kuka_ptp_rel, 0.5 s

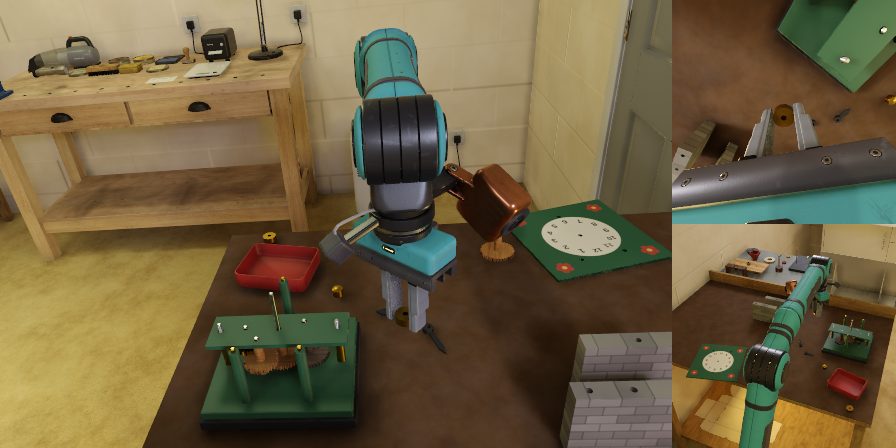R joints -8 20 67 0 93 -138, 845 111 1028, 0 0 -100, -56 -83 0, 24. Base. Camera 1335 164 1453, -83 -21 -51, -19 98 -10

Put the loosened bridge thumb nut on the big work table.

PTP_REL {A1 -2.38, A2 0.86, A3 8.00, A4 0.12, A5 -8.97, A6 20.82}
GRIP(15.3)
